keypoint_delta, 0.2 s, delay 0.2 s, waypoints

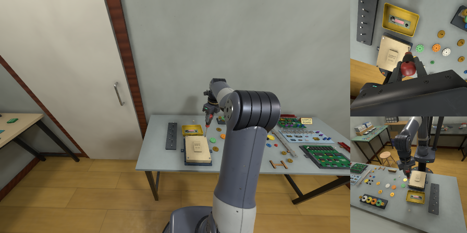R 214 479 551, 0 100 1, 80 -1 60, 32. Base. Camera 1505, 0 64 77, 100 0 0

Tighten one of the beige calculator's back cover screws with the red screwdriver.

R502504500500500544500500456 B500500500
